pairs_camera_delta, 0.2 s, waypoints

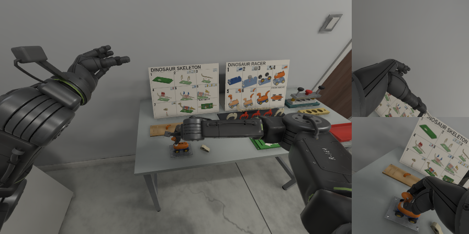R 2 107 616, -23 74 63, -2 -65 76, 6, tips 12 28 104, 20 47 106, 5 48 105, -9 36 47, -18 35 43. L -143 -149 321, 74 -53 42, 67 49 -56, 81, tips 13 10 103, 18 -89 104, 3 -89 105, -11 -90 102, -24 -88 86. Base. Camera 577, 0 -73 -68

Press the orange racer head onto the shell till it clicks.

R: position x=+0 y=+7 z=+7 rotation rx=+0.1 ry=+0.3 rz=+0.2 grip=-6 thumb thumb_x=+1 thumb_y=+9 thumb_z=-3 index index_x=-1 index_y=-6 index_z=-2 middle middle_x=+0 middle_y=-4 middle_z=-2 ring ring_x=+1 ring_y=-1 ring_z=+0 little little_x=+1 little_y=-1 little_z=+1 | L: position x=+1 y=+1 z=+0 | base forward=+0 left=+0 turn_left=+0.0
